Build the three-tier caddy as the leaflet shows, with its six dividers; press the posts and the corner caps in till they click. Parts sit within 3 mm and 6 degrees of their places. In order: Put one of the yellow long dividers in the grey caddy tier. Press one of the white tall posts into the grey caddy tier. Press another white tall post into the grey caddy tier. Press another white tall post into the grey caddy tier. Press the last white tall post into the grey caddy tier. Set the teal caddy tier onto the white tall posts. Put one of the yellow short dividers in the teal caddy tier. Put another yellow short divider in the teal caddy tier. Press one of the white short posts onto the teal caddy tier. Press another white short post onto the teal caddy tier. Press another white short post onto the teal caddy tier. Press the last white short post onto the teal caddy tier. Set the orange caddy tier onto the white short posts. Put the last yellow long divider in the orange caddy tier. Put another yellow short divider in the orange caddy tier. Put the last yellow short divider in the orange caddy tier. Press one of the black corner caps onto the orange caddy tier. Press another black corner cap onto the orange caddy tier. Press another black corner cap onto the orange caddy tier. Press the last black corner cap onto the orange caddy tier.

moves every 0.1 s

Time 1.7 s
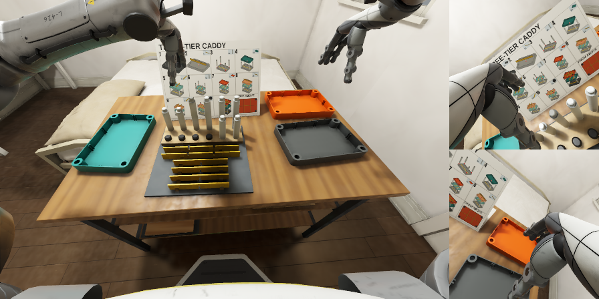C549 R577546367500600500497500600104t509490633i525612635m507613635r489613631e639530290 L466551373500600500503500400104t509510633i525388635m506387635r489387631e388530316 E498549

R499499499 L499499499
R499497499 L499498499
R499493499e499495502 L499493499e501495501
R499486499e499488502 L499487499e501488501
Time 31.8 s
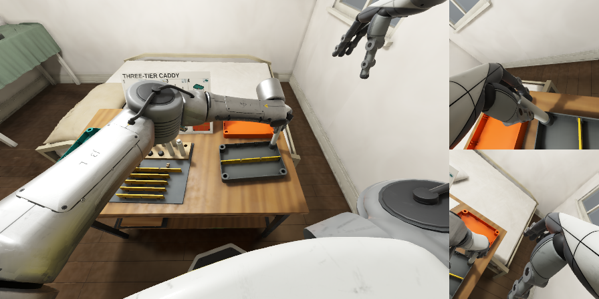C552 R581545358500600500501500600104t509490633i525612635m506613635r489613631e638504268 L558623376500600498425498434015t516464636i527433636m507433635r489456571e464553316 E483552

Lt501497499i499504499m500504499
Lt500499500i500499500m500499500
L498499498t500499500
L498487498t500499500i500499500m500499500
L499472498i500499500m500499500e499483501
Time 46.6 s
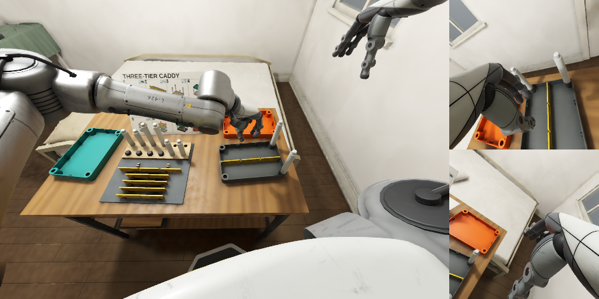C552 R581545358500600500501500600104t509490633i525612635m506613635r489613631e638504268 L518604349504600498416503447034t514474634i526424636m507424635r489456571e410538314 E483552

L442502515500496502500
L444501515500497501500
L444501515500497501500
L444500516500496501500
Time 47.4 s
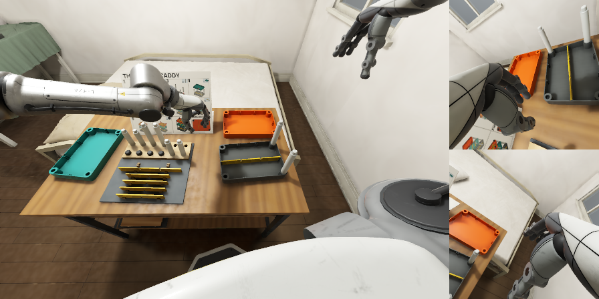C552 R581545358500600500501500600104t509490633i525612635m506613635r489613631e639504268 L472606363502600499421501438034t514474634i526424636m507424635r489456571e382533298 E483552

L444500515500497501500
L443501515500496501500
L444501515501496501500
L444501515501496501500e486501486
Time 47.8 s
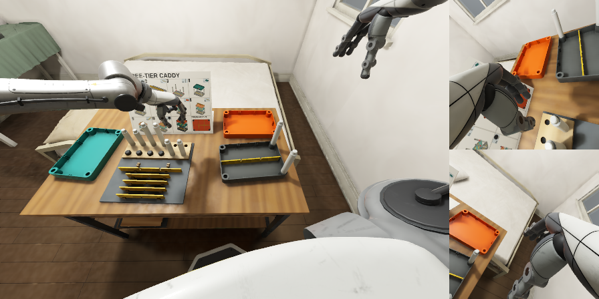C552 R581545358500600500501500600104t509490633i525612635m506613635r489613631e639504268 L449606370502600500425501434034t514474634i526424636m507424635r489456571e373532290 E483552

L445501514500497501500e488501487
L452502512500497501500e492504492
L462504510e494507494
L478503506500498501500
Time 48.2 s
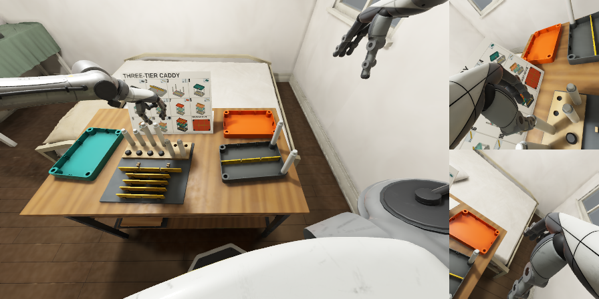C552 R581545358500600500501500600104t509490633i525612635m506613635r489613631e639504267 L430607375501600500427501431034t514474634i526424636m507424635r489456571e369533285 E483552

L491500501500499501500
hold
hold
L500510499
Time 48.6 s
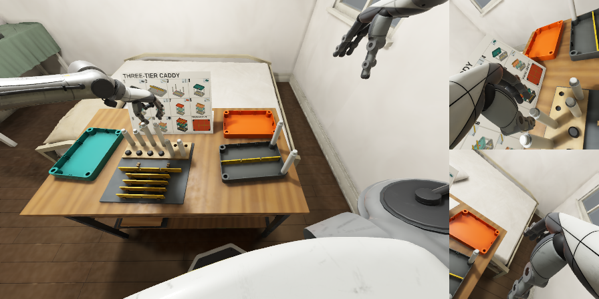C552 R581545358500600500501500600104t509490633i525612635m506613635r489613631e639504267 L427608376500600500428500431034t514474634i526424636m507424635r489456571e369533285 E483552

L499522499
L499532498
L499535499
L500532498e504517506
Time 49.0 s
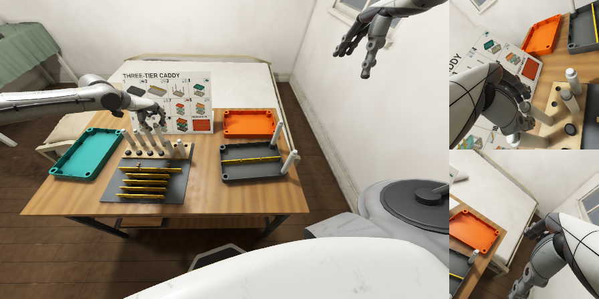C552 R581545358500600500501500600104t509490633i525612635m506613635r489613631e639504267 L427619376500600500428500431034t514474634i526424636m507424635r489456571e369540286 E483552

L500523499
L500511499
hold
hold
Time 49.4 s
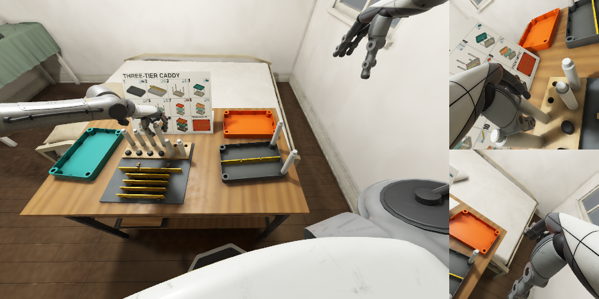C552 R581545358500600500501500600104t509490633i525612635m506613635r489613631e639504267 L427626376500600500428500431034t514474634i526424636m507424635r489456571e370543287 E483552

Lt501491500i499506500m500508500
Lt504479499i500511499m500512499
Lt504479498i500512499m499512498
Lt503483497i499512497m499513496
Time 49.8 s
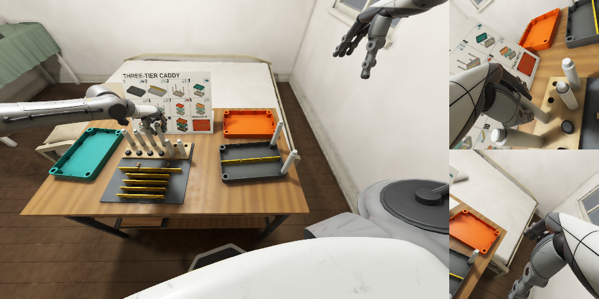C552 R581545358500600500501500600104t509490633i525612635m506613635r489613631e639504267 L427626376500600500428500431016t516464635i527431636m507432635r489456571e370543287 E483552

Lt505474492i498514496m499514494
Lt506468489i497515495
hold
Lt507467488
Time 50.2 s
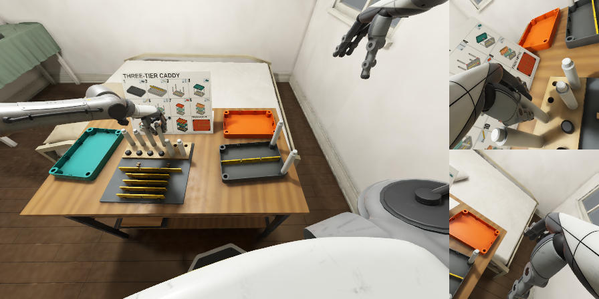C552 R581545358500600500501500600104t509490633i525612635m506613635r489613631e639504268 L427626376500600500428500431014t516462636i527431636m506433635r489456571e370543287 E483552

Lt507466487
Lt507466486
hold
hold
L500490499
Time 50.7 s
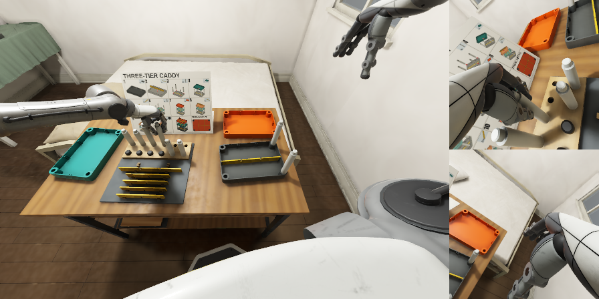C552 R581545358500600500501500600104t509490633i525612635m506613635r489613631e639504268 L427626376500600500428500431014t516461636i527430636m506432635r489456571e370543287 E483552

L502481498
L516478498
L532483496
L545490495500501501500e516491516
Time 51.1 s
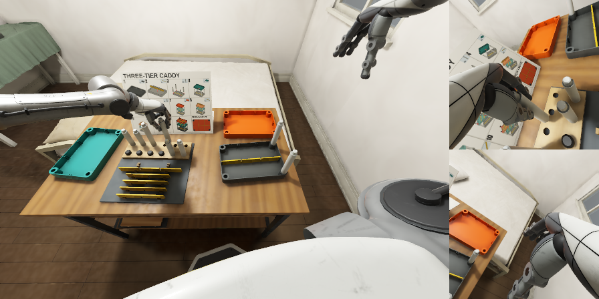C552 R581545358500600500501500600104t509490633i525612635m506613635r489613631e639504268 L436618375500600500428500431014t516461636i527430636m506432636r489456571e371539288 E483552

L551494494e520495520
L553497494500501501500e522499521
L552498494500501500500e523504521
L552498494500501500500e526505522
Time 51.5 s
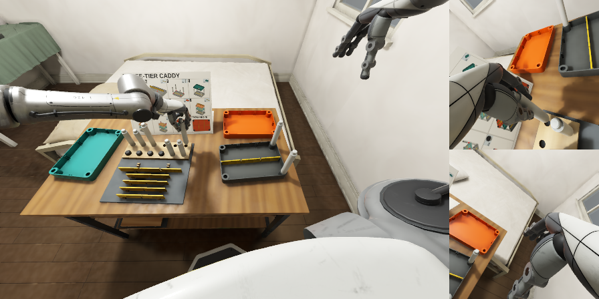C552 R581545358500600500501500600104t509490633i525612635m506613635r489613631e639504267 L457618373498600499427498432014t516461636i527430636m506432636r489456571e379538296 E483552

L552497494500501500500
L553498494500501500500
L553498494500501500500
L553499494500501500500
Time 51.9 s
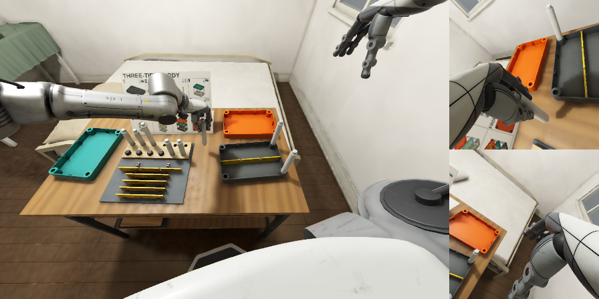C552 R581545358500600500501500600104t509490633i525612635m506613635r489613631e639504268 L479617371497600499426497433014t516461636i527430636m506432636r489456571e391540305 E483552

L550498494500501501500
L543499495e533503517
Re500500503 L534500496500501500500
L519500497
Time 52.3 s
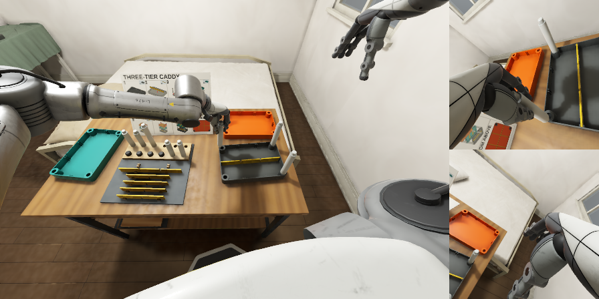C552 R581546358500600500501500600104t509490633i525612635m506613635r489613631e638503267 L496618370496600498425496434014t516461636i527430636m506432636r489456571e403542311 E483552

hold
hold
hold
L498501498501500497500
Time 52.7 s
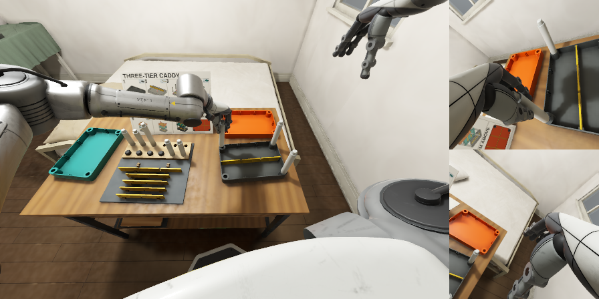C552 R581545358500600500501500600104t509490633i525612635m506613635r489613631e639504268 L497617370497600498425497434014t516461636i527430636m506432636r489456571e404543312 E483552

L497503498501500494500
L496505498501500495500
L497506499
L500508499
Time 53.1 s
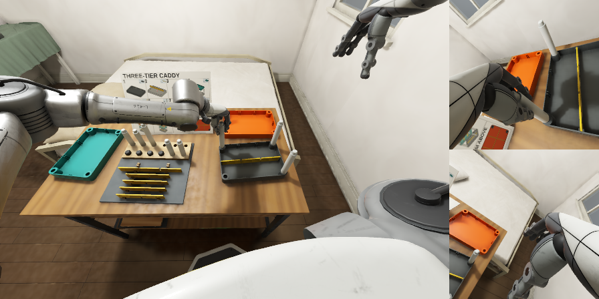C552 R581545358500600500501500600104t509490633i525612635m506613635r489613631e639504267 L496619370502600499425501434014t516461636i527430636m506432636r489456571e401547310 E483552

L501510499
L500507498
hold
hold
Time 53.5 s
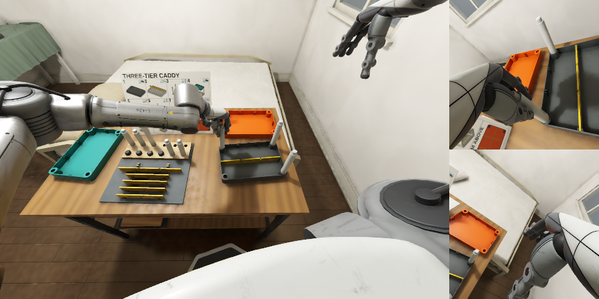C552 R581545358500600500501500600104t509490633i525612635m506613635r489613631e638504267 L496622370502600499425501434014t516461636i527430636m506432636r489456571e401549310 E483552

hold
L499504499
L499509499
L499511499
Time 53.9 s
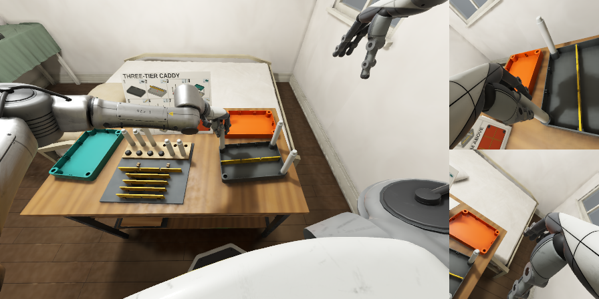C552 R581545358500600500501500600104t509490633i525612635m506613635r489613631e638504268 L496623371503600500425502434014t516461636i527430636m506432635r489456571e401550311 E483552

L499514498
hold
hold
L499507498
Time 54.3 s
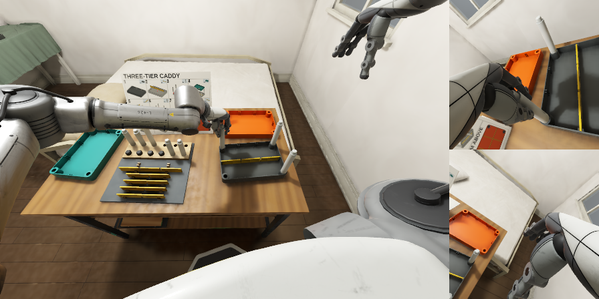C552 R581545359500600500501500600104t509490633i525612635m506613635r489613631e639504269 L496623371503600500425502434013t516461636i527430636m506432635r489456571e402551311 E483552

L499501498
L499501498
L499501498
Le502498501
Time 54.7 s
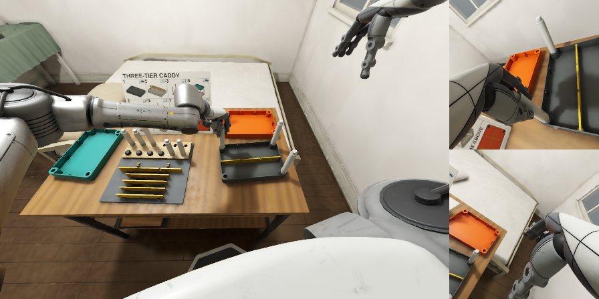C552 R581545358500600500501500600104t509490633i525612635m506613635r489613631e638504268 L496623370502600499425501434014t517461636i527430636m506432635r489456571e401550311 E483552

hold
hold
Lt502492497i498512496m500510496
Lt501497499i499504499m500504499
Lt500499500i500499500m500499500
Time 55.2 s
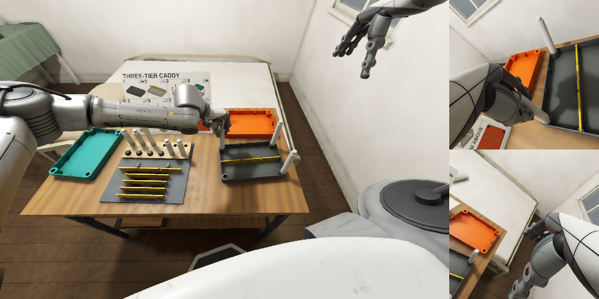C552 R581545358500600500501500600104t509490633i525612635m506613635r489613631e638504268 L496623370502600499425501434016t516464636i527431636m506433635r489456571e402550311 E483552

L499499498t500498500
L499488498t500499500i500498500m500498500
L499473499i500499500m500499500
L500459499t500502499i500497500m500497500
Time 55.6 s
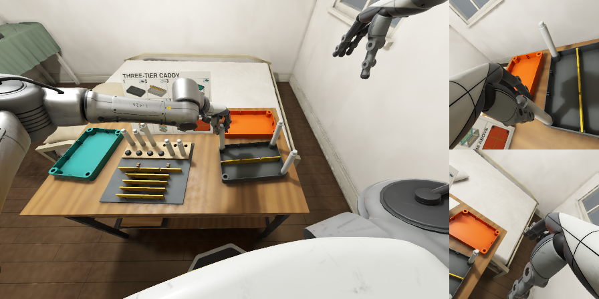C552 R581545358500600500501500600104t509490633i525612635m506613635r489613631e639504267 L496616370502600499425501434019t516464636i527427636m506430635r489456571e401546310 E483552

L497456498t499506498i499494499m500494500
L482465499500501500500t498512497i499493499m500491500e489471493
L463479502500502501500t498510499m500492500e479477487
L450491503500503501500t499506500i499499500m501496500e473484483
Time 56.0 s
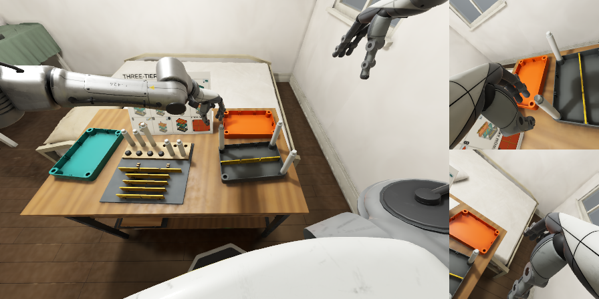C552 R581545358500600500501500600104t509490633i525612635m506613635r489613631e638504268 L486604371502600500424501436038t514475634i526420635m506420635r489456571e395535307 E483552

L446499503499503500500t500501500i499501500m501500500
L446501503500503500500t500499500i500503500
L447501502500503501500i500503500m500502500
L447501502500504501500m500503500
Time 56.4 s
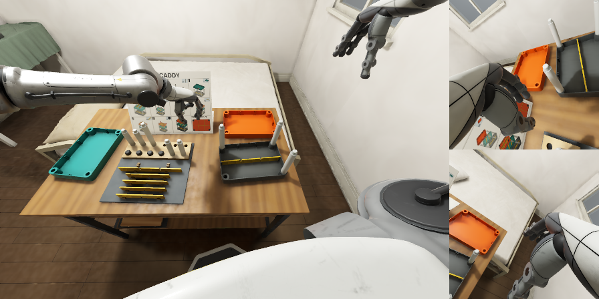C552 R581545358500600500501500600104t509490633i525612635m506613635r489613631e639504267 L465604372501600500421501439036t514475634i526424635m507422635r489456571e383533299 E483552

L446501503500504501500m500503500
L446502503499503500500e480504483
L446502503499503500500
L446501503500503501500
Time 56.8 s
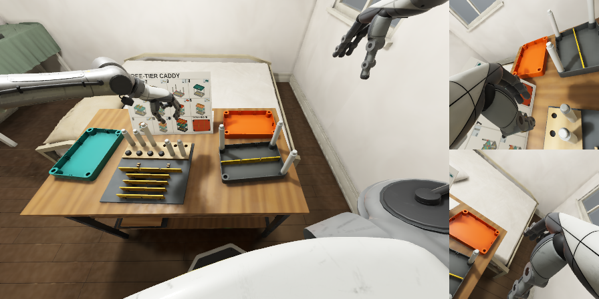C552 R581545358500600500501500600104t509490633i525612635m506613635r489613631e639504267 L442606374501600500418501443034t514475634i526424635m507424635r489456571e374535291 E483552

L446502502500503501500
L446502502500503501500
L448503502500504501500e491510491
L455503502e494508494
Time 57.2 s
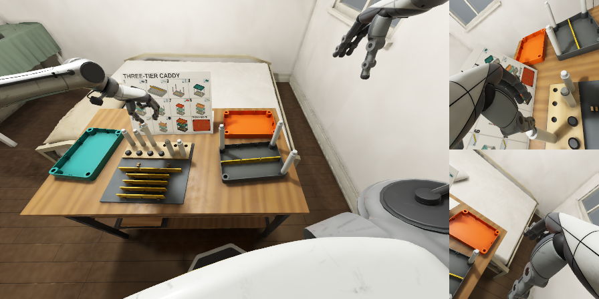C552 R581545358500600500501500600104t509490633i525612635m506613635r489613631e639504267 L421607376501600500415501447034t514475634i526424635m507424635r489456571e368539285 E483552

L466504502500502500500e497508497
L481503500
L493501499
L499499499500500501500
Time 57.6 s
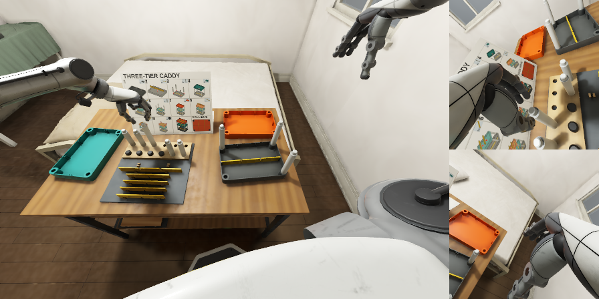C552 R581545358500600500501500600104t509490633i525612635m506613635r489613631e639504267 L414608376501600500414501448034t514475634i526424635m507424635r489456571e367541283 E483552

hold
L500501499
L500509500
L500520500500500501500
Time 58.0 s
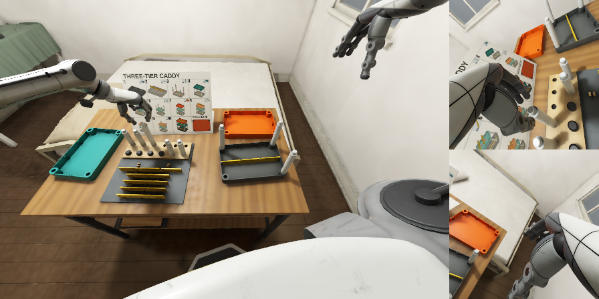C552 R581545358500600500501500600104t509490633i525612635m506613635r489613631e639504267 L414611376500600500414500448034t514475634i526424635m507424635r489456571e367542284 E483552

L500530500
L500535499
L499531498e503517503
L499523498e503512503
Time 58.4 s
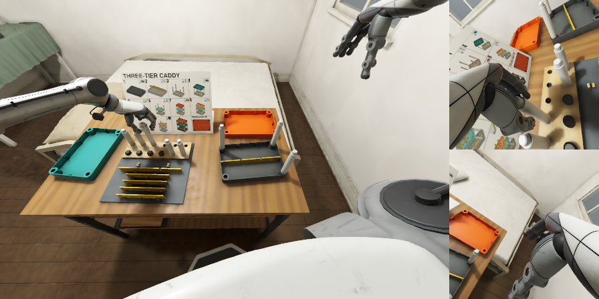C552 R581545358500600500501500600104t509490633i525612635m506613635r489613631e639504267 L414624376499600499414499448034t514475634i526424635m507424635r489456571e368548285 E483552

Re500501504 L500511499e503507503
Le502504501
Re500499504
L499500498
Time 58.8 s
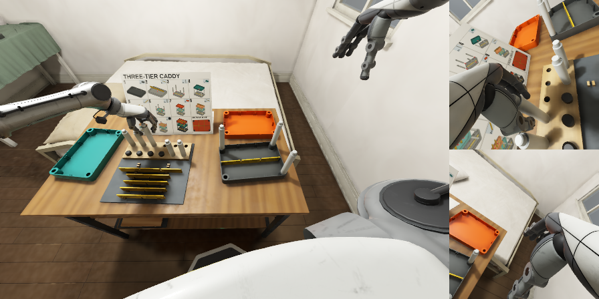C552 R581545358500600500501500600104t509490633i525612635m506613635r489613631e639503267 L414626377499600500414499448034t514475634i526424635m507424635r489456571e368550286 E483552

hold
Lt501492500i499508500m499508500
Lt503480499i501510500m500512498
Lt503480498i500511499m500512497
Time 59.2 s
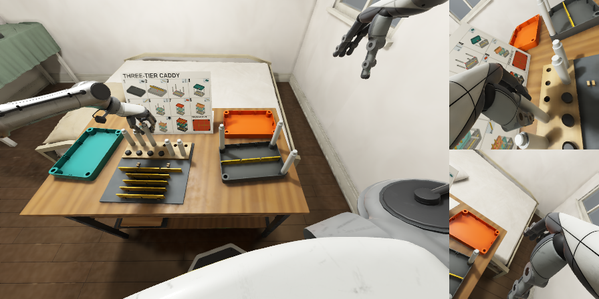C552 R581545358500600500501500600104t509490633i525612635m506613635r489613631e639504267 L414626377499600500414499448017t516465635i526430636m507433635r489456571e368551285 E483552

Lt503482497i499512497m500513496
Lt505475493i498515495m499513495
Lt505472491
Lt506469489
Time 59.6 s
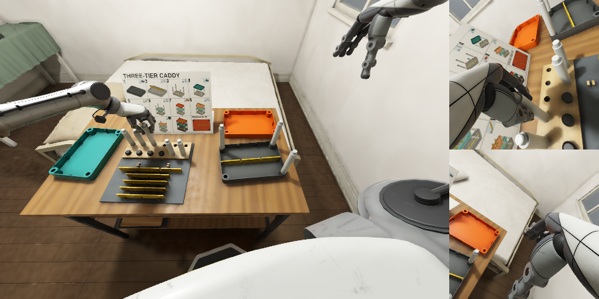C552 R581545358500600500501500600104t509490633i525612635m506613635r489613631e639504267 L414626377499600500414499448014t516463636i528432636m506434635r489456571e368550285 E483552

Lt506468489m499510496
Lt506468488
Lt506467487
hold
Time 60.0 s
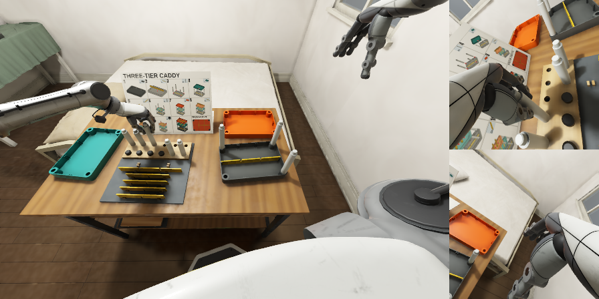C552 R581545358500600500501500600104t509490633i525612635m506613635r489613631e639504267 L414625377499600500414499448012t517460635i529429636m505434635r489456571e368550285 E483552

hold
L500489498
L500476498e500486501
L500461499e499478500
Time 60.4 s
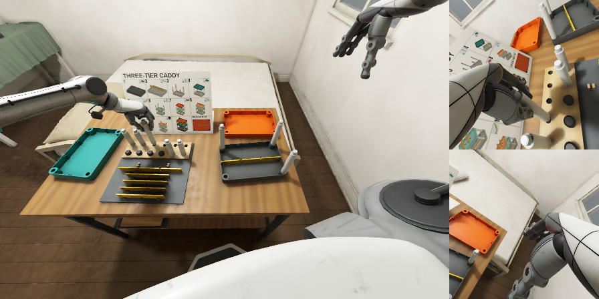C552 R581545358500600500501500600104t509490633i525612635m506613635r489613631e639504267 L414620376499600500414499448012t517459635i529428636m505434635r489456571e368548285 E483552

L501451499e499476498
L502444498e499474497
L505444496500502500500e501473498
L515450491500505500500e502476498
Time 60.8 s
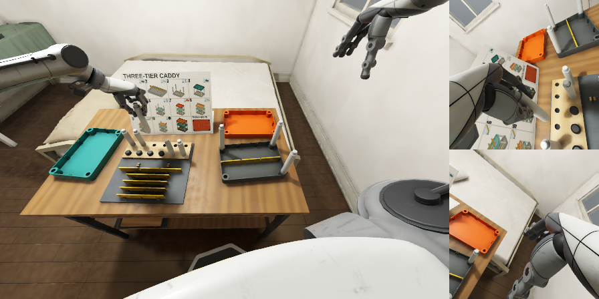C552 R581545358500600500501500600104t509490633i525612635m506613635r489613631e639504267 L416598376499600501414499450012t517459635i529428636m505434635r489456571e367536283 E483552

L528460484499509500500e504481501
L539478478499513500500e506488505
L546494475499515500500
L550505473499516500500
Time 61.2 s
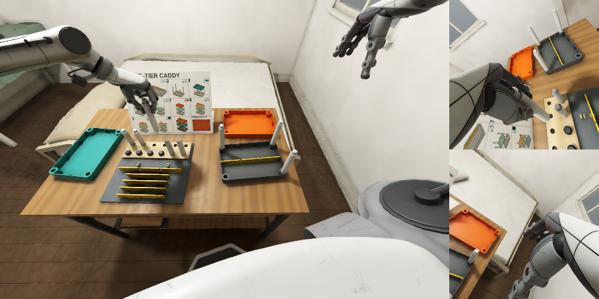C552 R581545358500600500501500600104t509490633i525612635m506613635r489613631e639504267 L432590367498600500406498466012t517459635i529428636m505434635r489456571e368530284 E483552

L550508473500516500500
L550510473500516500500
L549510473500516500500e515503517
L549509473499516500500
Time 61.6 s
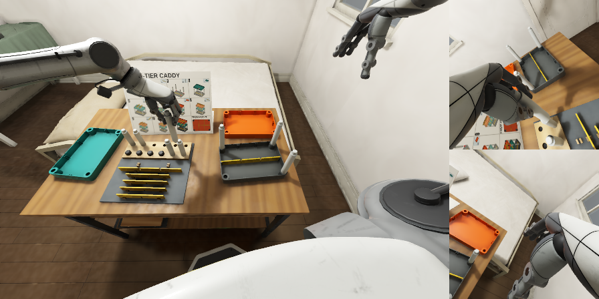C552 R581545358500600500501500600104t509490633i525612635m506613635r489613631e639504267 L453595356497600501401497489012t517459635i529428636m505434635r489456571e373532289 E483552

L550509473499516500500
L549510472500515500500
L549510472500515500500
L549509472500516500500e528505523
